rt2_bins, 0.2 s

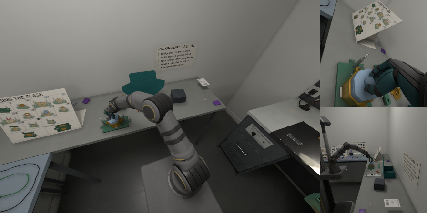R 548 313 95, 1 2 -100, 77 64 2, 18, tips 13 22 104, 18 53 106, 4 52 105. Base. Camera 15 134 705, 63 -21 -74, -32 -95 0

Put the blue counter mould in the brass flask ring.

0 129 127 125 128 129 128 245 128 128 128 128 128 128 128 128 128 128 128 128
